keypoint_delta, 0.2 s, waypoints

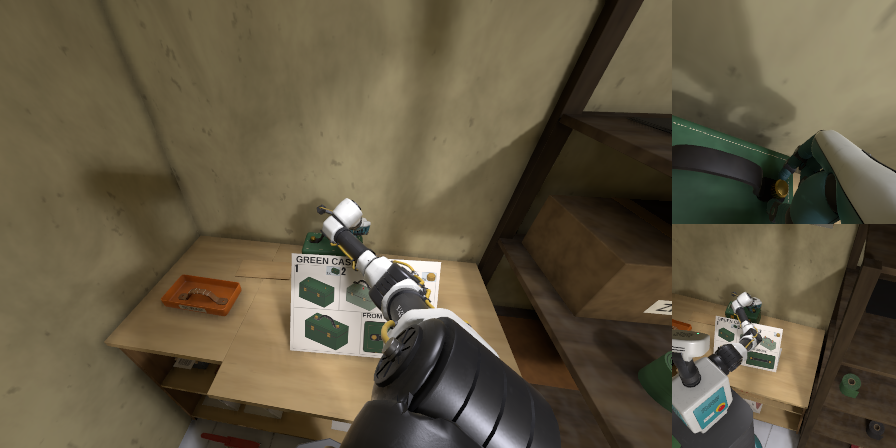R 66 625 729, 1 100 0, 41 0 91, 13, tips 15 27 124, 15 65 125, 7 45 63, -10 43 57, -22 41 51. Base. Head -54 37. Camera 1568, 0 60 80, 100 0 0

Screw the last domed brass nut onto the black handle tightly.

R500499498516500498486500504t500500500i499501500m500498507r500498506l501497504 B500500500
